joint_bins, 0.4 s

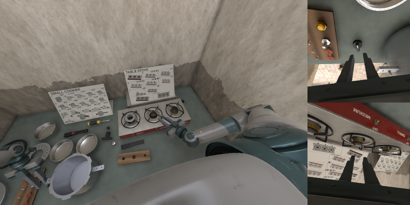R joints 27 59 -94 129 -49 -61 -80, 457 -214 186, 88 28 -39, -31 95 0, 26. L joints 51 64 -92 70 94 -82 11, 357 591 73, -54 -6 -84, 11 -99 1, 28. Torso joints 933. Base. Camera 125 -25 851, 58 -22 -78, -35 -94 0

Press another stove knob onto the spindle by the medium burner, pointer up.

129 130 129 127 132 128 129 52 126 126 128 125 128 130 126 56 128 128 128 128
